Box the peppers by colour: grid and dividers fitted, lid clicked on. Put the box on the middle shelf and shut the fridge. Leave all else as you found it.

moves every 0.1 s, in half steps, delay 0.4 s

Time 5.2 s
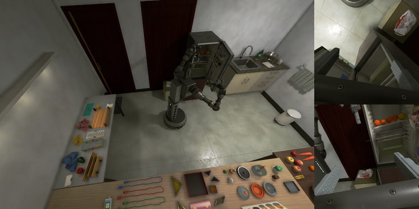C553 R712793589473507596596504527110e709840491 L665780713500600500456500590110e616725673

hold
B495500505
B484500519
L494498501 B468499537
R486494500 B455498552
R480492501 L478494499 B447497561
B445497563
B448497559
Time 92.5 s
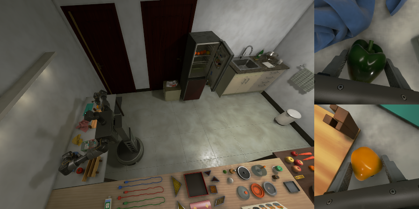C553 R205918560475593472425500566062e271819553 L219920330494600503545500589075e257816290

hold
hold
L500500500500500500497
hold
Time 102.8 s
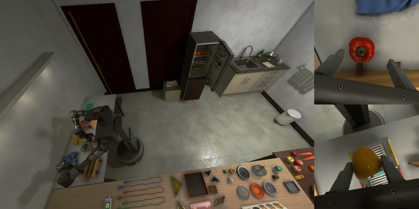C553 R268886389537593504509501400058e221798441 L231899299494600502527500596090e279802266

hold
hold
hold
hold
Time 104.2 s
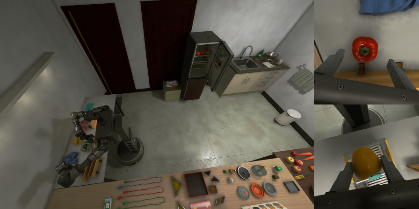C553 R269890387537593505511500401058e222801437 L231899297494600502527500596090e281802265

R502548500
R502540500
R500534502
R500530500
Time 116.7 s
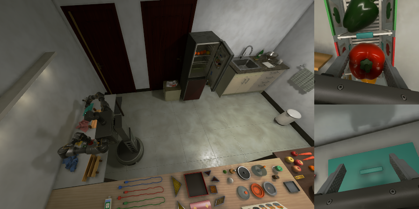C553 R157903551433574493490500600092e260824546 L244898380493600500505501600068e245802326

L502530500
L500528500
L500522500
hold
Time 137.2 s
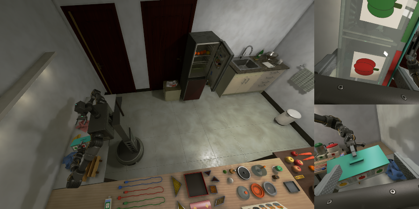C553 R222835424499503400400500501110e257802540 L245866366475543587489410541100e297808262

R457458496487538506500 L509502448519498506500
R459458495487538506500 L507502449519498508500
R459458495487536506500 L507504449519498508500
R457456497487536508500 L507502449519498506500
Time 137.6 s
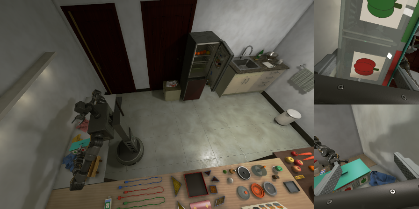C553 R213828422476494403403500525110e259804540 L246868356473532591491405531100e305808258

R460458499489538508500 L509502448519498506500
R460458499489538509500 L509502448519498506500
R459458497489538509500 L510502450519498508500
R461456497489536509500 L508502451519498508500
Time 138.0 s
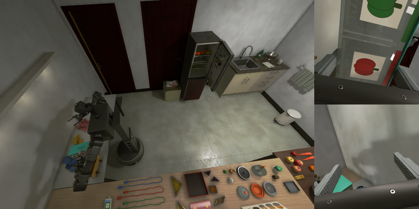C553 R203818421448483416415500552110e258810537 L248870344470519594495402518100e312810256

R462458499491536511500e477548434 L506502455517498506500
R462458501491536511500e476548426 L507500461515498504500
R470464500493532509500e481544430 L504498471513500504500
R478472501495526509500 L505498479511500505500
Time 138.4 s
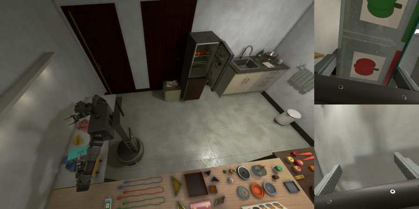C553 R193809420429473435432500574110e255820528 L250871332468507595498400506100e317813256

R488484502497514506500 L503496492
R496494503498506502500
L501492504504500501500
hold
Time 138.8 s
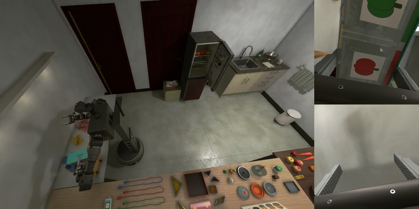C553 R186801420418465455452500588110e251830514 L251872324468498595501400498100e320817258

hold
hold
hold
R504496501
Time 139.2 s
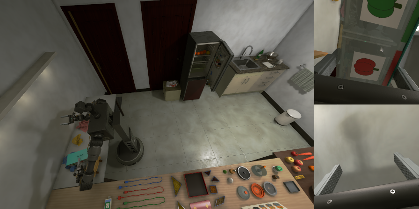C553 R185800420417463459456500590110e250833509 L251872323468498595501400498100e321818258

hold
hold
hold
hold
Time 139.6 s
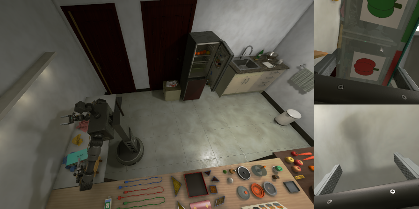C553 R185800420417463459456500590110e250833509 L251872323468497595501400497100e321818258

hold
B498500503
B493500509
B486500517
B480500524
R510494499 L510492499 B474499532
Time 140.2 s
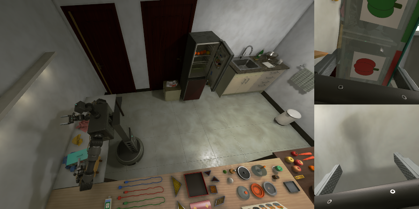C553 R185799420417463459456500590110e250833509 L251872323467497595501400498100e321818258

R508496499 B468499539
B462499544
B457498550
B453497558
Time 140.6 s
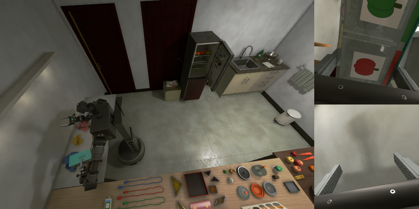C553 R190800413419463455451500587110e251833506 L262873320462497593501400498100e332818258

R506496503 L506492503 B449497562
R506496501500498500500 B445497564
B440496569
B437496575
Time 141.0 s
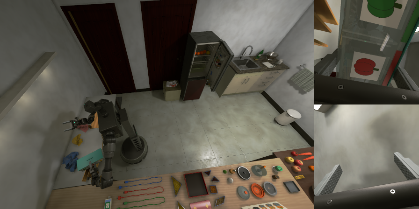C553 R208800395426463443439500579110e254833497 L292873313449497586501400498100e368818263

R505498505 L503492506 B434495578
B434495579
B432495580
B430494582
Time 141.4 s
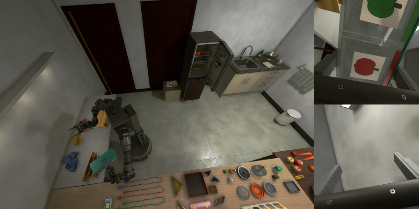C553 R237800375440463429423500564110e260832485 L336873312433497574501400498100e419818278

B429494583
B431494581
B431494579
B432494580
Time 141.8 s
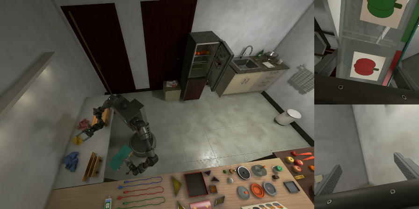C553 R277799359459463416410500544110e272832472 L388873323417497555502400498100e476818309

B434495577
B437495574
B440495570
B442495567
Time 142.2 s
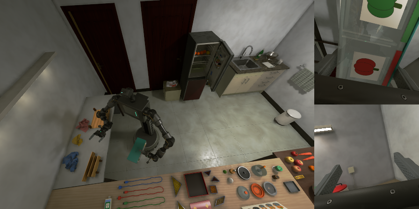C553 R315799355479463410403500523110e287832462 L431872344406497535503400499100e525818357

R496500503 B447496560
B451497556
B456497551
R494500501 B461497545
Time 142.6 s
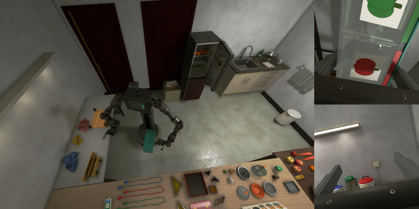C553 R358799360503463407400500497110e302832456 L474872380401497510503400500100e558818409

B466498537
R496500501 L496494499 B472498528
B478499522
B485499514
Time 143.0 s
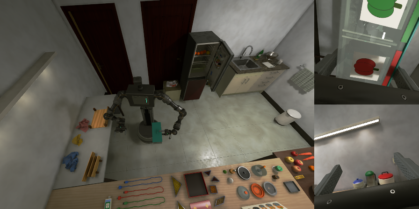C553 R386799369519463409402500479110e315832455 L496872409400497493503400500100e575818455

R494502497500502500500 L493496495 B491499508
B496499505
R497502496 B501499507
L500494500 B506499514
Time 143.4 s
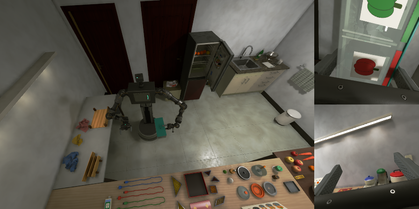C553 R400799377527463411404500470110e322832455 L506872427401497483503400500100e581818483

B510499526
R502500500 L502496502 B514500537
R504500499 B517500546
B521500553
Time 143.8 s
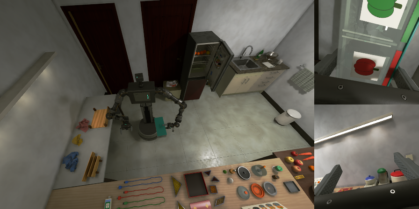C553 R401799377528463411405500470110e323833456 L506872428402497482503400500100e582818487

R502500500500498500500 B524501561
R500500500 L500494500 B527501571
B530502577
R502498502 B532502583
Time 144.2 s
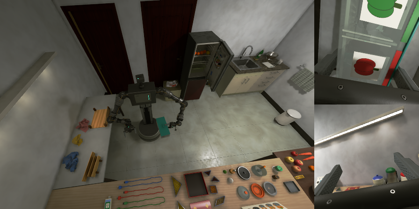C553 R414799370535463414407500463110e330833441 L515872429403498475502400501100e585818493

R504498501 B534503587
L501494504 B535503589
L499494504497498504500 B536504589
B537504591
